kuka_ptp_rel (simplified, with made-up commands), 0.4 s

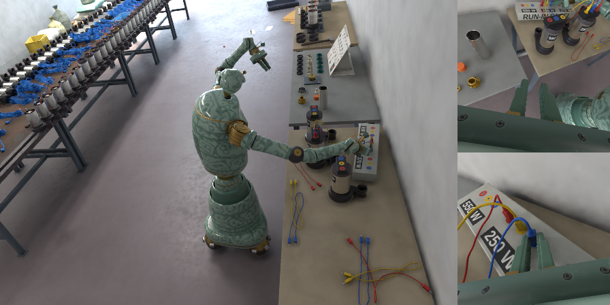R joints 73 31 -44 40 92 -44 -24, 794 -348 81, 78 29 -56, 35 -94 1, 12. L joints 85 79 -32 107 155 -109 15, 448 339 388, 37 -59 -72, -84 -54 0, 19. Torso joints 245. Base. Camera -146 -1770 1428, 8 79 -61, 96 -23 -17

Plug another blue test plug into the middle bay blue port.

R: PTP_REL {A1 -2.25, A2 0.64, A3 1.84, A4 1.82, A5 1.20, A6 2.78, A7 -2.92}
R: GRIP(0.0)
L: PTP_REL {A1 0.03, A2 0.05, A3 0.02, A4 0.03, A5 0.06, A6 -0.01, A7 0.02}
